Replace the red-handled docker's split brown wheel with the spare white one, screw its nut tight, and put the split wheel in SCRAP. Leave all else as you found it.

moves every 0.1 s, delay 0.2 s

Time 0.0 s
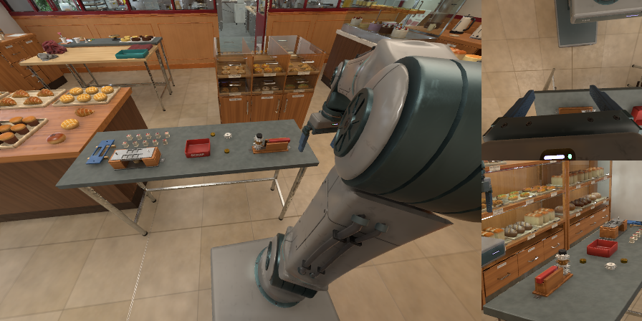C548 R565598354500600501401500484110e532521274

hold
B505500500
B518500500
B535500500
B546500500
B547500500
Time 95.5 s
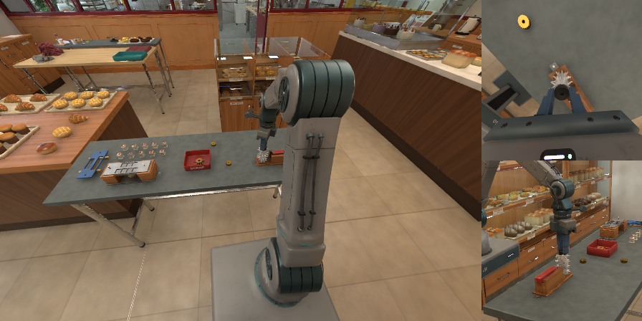C548 R525634394500600501538499593029e528533316

R500502499499526500500
R500502499499530500500
R500502499499532500500
R500502499499533500500
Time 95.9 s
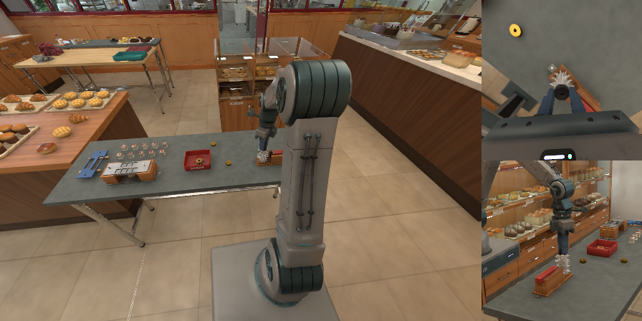C548 R525634394500600501562499578029e526533316

R500502499499533500500
R500502499499532500500
R500502499500528500500e498501501
R500502499500522500500
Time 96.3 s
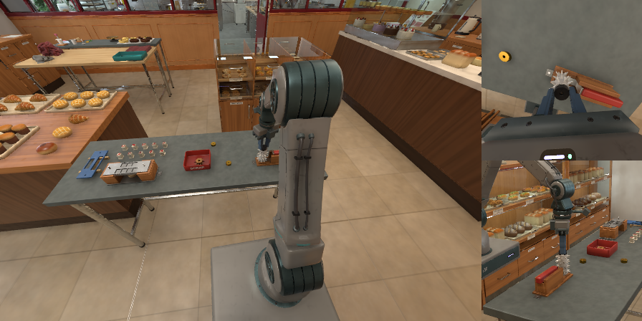C548 R525634394500600500591500542029e523533317

R500502499499512500500
hold
hold
R499502499500500500500
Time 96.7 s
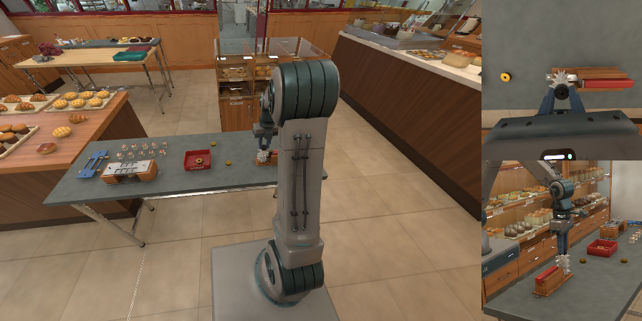C548 R526634394500600500598500518027e523533317

hold
hold
R499502500499500500533
hold
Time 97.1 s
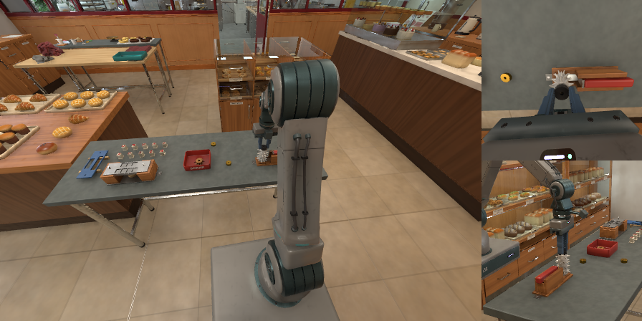C548 R526634393500600501598500518027e523533316

R500501500500500500500
hold
R501499499
R500493500
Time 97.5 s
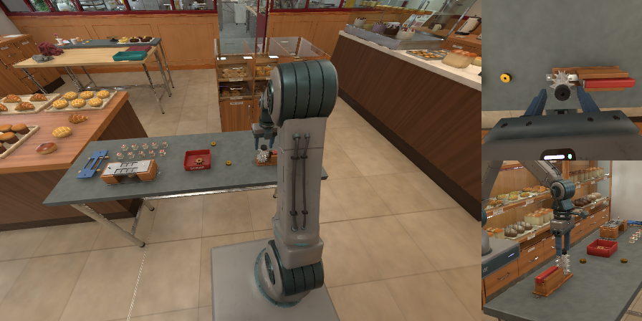C548 R525634393500600500599500517060e523533317

R500484500
R500471499500499500500
R500462498500498500500
R500457492500495500500
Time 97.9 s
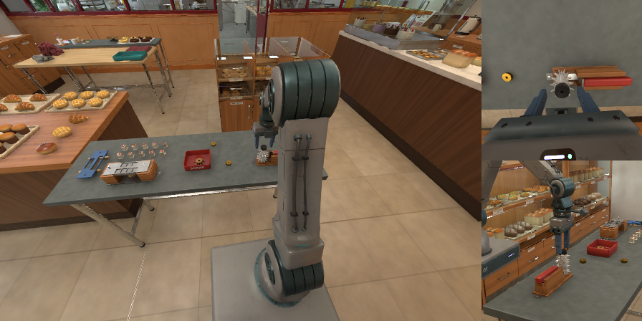C548 R526630393500600500598500517060e523531314

R501456487500492500500
R501457480500489500500
R501461477500486500500
R500470479499487500500
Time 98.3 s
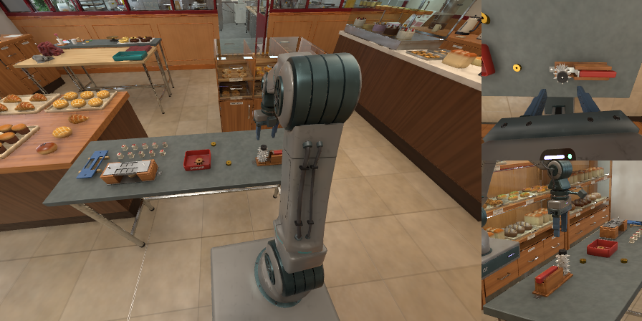C548 R526610388500600501596500528060e525527303

R501478484499490500500
R500488491
R500494496500498500500
hold
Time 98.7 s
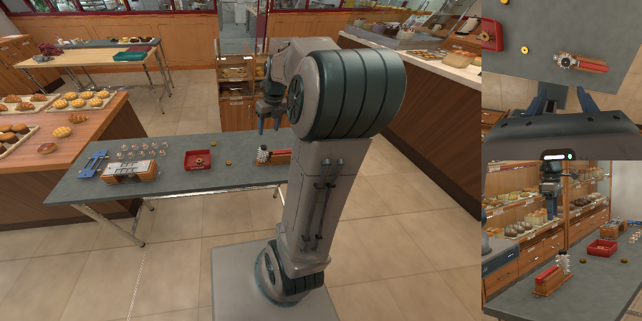C548 R526600381500600500591500542060e527524295

hold
hold
hold
hold
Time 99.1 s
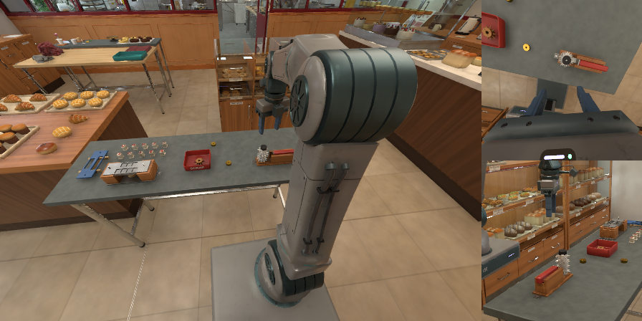C548 R526600381500600500591500542060e527524295

hold
hold
hold
hold
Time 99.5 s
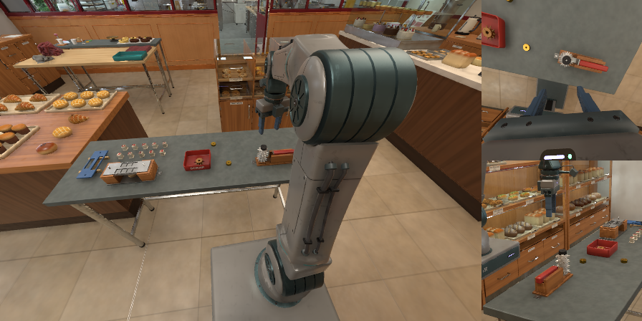C548 R526600381500600500591500542060e527524295

hold
hold
hold
hold
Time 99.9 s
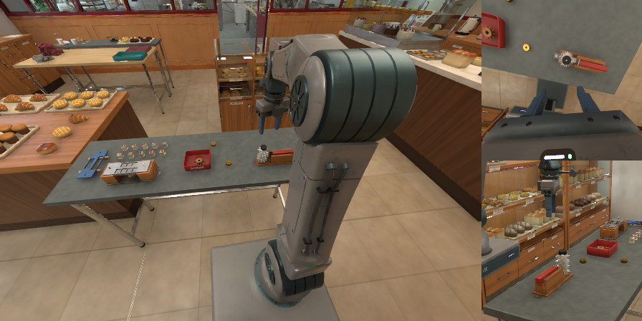C548 R526600381500600500591500542060e527524295

done
